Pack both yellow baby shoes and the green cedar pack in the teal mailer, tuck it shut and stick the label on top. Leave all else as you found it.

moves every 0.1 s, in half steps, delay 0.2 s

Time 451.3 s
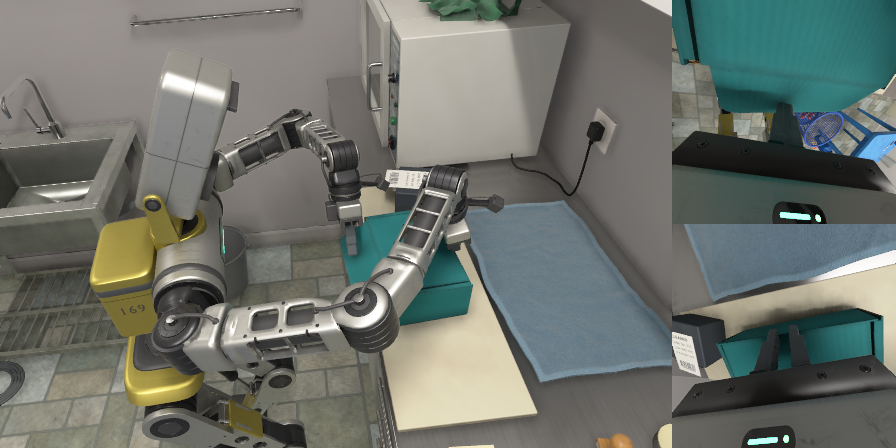C541 R548680434521594527514525404016e499643360 L493689436506594466513465407000e463656519

L502544500
L508526503
R500508498 L520492504
R502506498 L528468505
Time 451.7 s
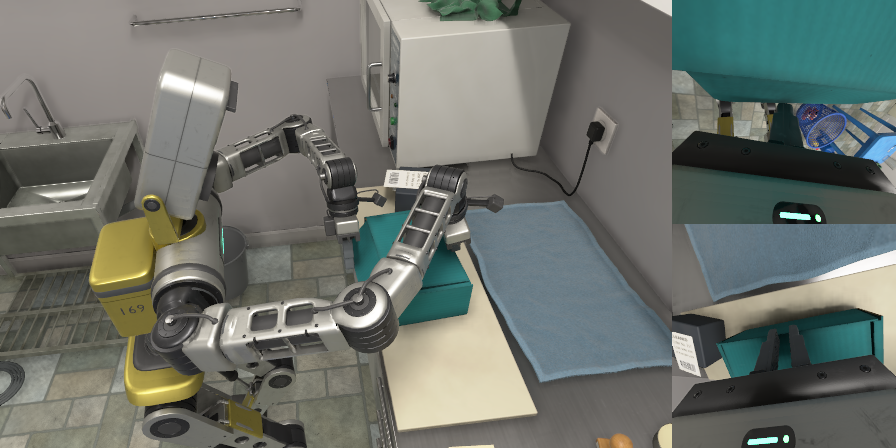C541 R548680434521594527514525404016e499643360 L492698436505594466513466407000e462659520

R500504500 L536452504
R500504500 L534448504
R500504500 L530446501
R502502500 L528444501498498496500
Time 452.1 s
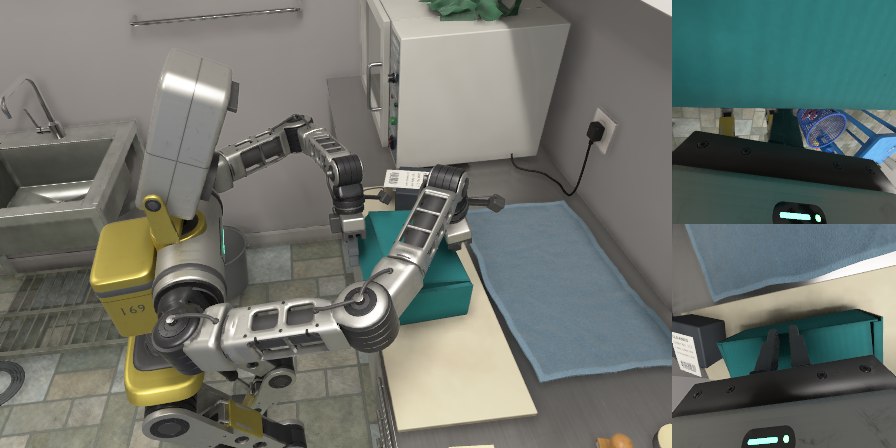C541 R549679434521594527514525404016e499643360 L496692437504594466514466407000e464656518

L530446501499498492500
R502502498 L536458504501496488500
L542470505502494482500
L546486505502494482500
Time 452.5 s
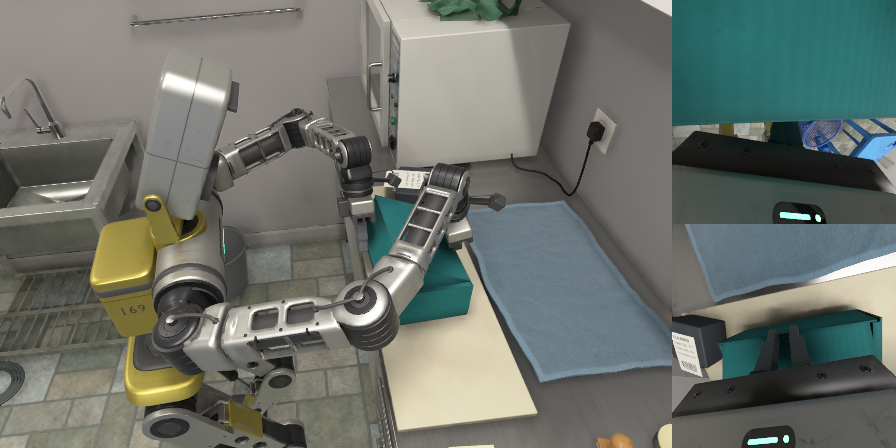C541 R549679434521594527514524404016e499642361 L501683437506594466514466407000e464652516

R500502500 L544498505502494484500
L532508504501496488500
R498504500 L514512500
L504512498
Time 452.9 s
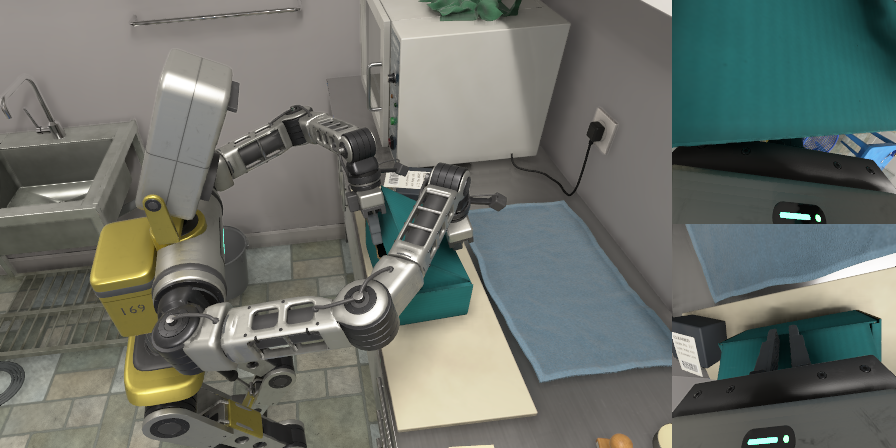C541 R549679434521594527514525404016e499642361 L510680438519593469513466407000e465650515

hold
hold
hold
R502496498498498500500
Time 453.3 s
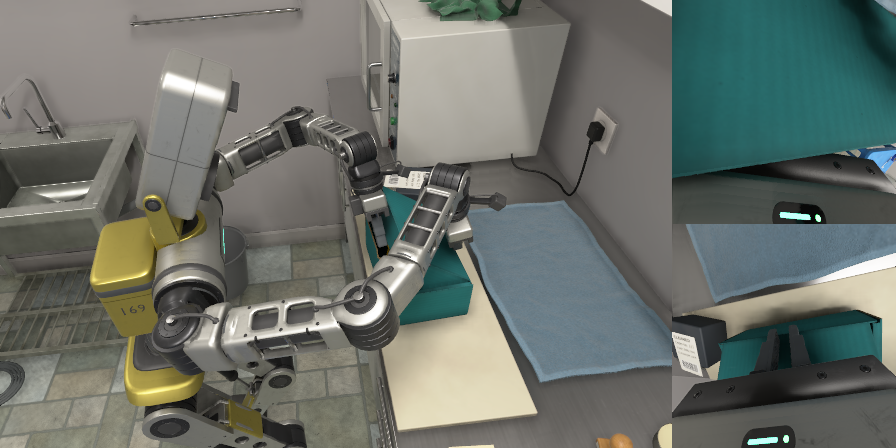C541 R549679435521594527514525404016e499642361 L511682438520593469513466407000e465651515

R504484498498496498500
R501466494500492496500
R490454485501486492500
R469452472499484490500
R452454462499484490500
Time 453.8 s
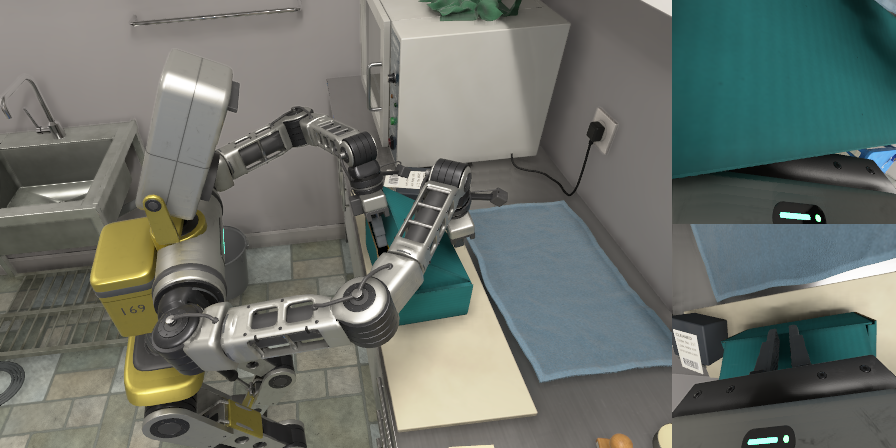C541 R549674434522594528519524405016e498640359 L511682438520593469513466407000e465651515

R446464462499486492500e483482438
R451476468499488494500e484484450
R466496480498492498500
R479510492500496500500
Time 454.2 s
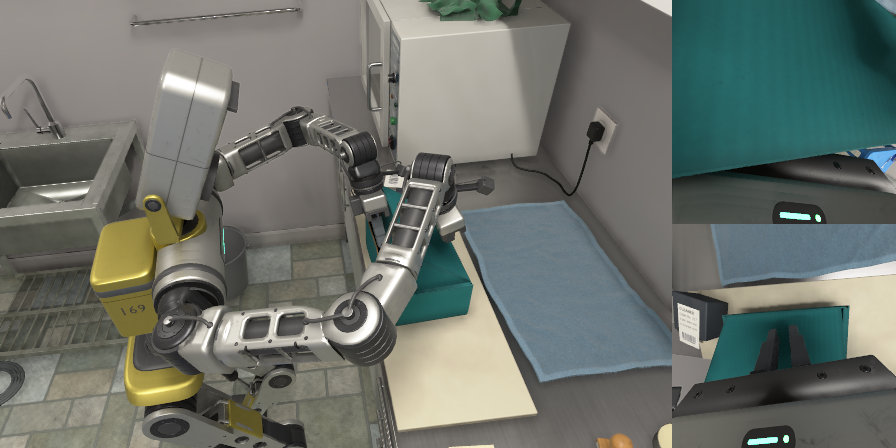C541 R539665426525592530531521407016e495636347 L511682438520593469513466407000e465651515

R484518500
R484518502
R484520502
R483524504
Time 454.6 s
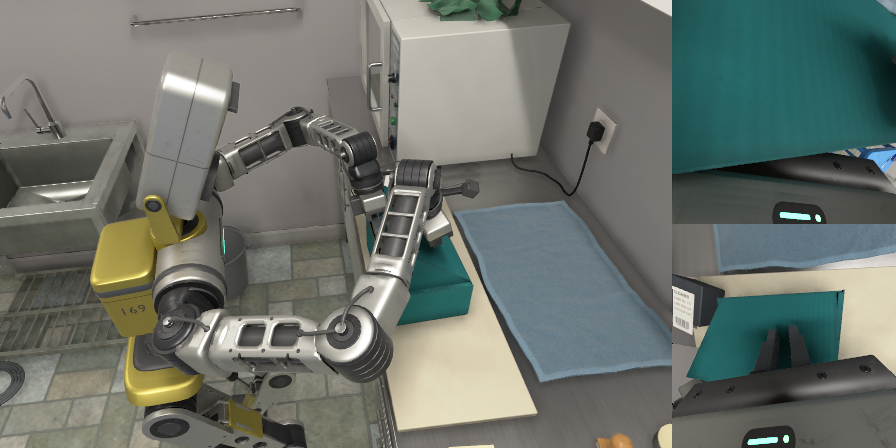C541 R535667425525592530534521408016e494637344 L511682438520593469513466407000e465651515

R485528504
R486530502 L500496502500500498500
R486530500 L498492500501496492500
R490530501 L492484499502494486500
